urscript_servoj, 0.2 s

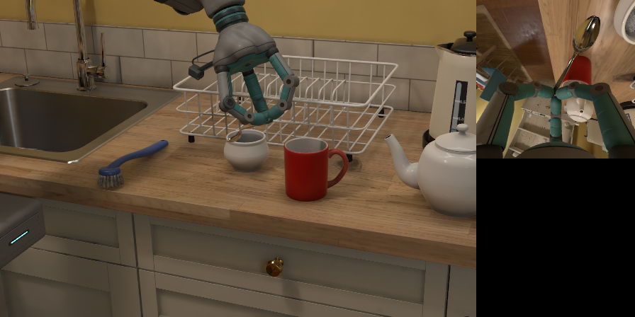R joints -52 13 17 84 -37 66 10, 554 344 1055, 46 -29 -84, 54 84 1, 6, tips 0 -15 161, 10 6 160, -11 7 160. Camera 1008 -841 1505, -37 85 -38, 92 39 -3
servoj([-0.9062, 0.2295, 0.3053, 1.4705, -0.6376, 1.1527, 0.1763])
rq_move(246)
set_thumb([0.000, -0.015, 0.161])
set_index([0.010, 0.006, 0.160])
set_middle([-0.011, 0.007, 0.160])

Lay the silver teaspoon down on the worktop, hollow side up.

servoj([-0.8943, 0.1824, 0.3133, 1.5258, -0.4618, 1.1024, 0.0745])
rq_move(255)
set_thumb([0.000, -0.011, 0.158])
set_index([0.009, 0.004, 0.158])
set_middle([-0.008, 0.005, 0.158])
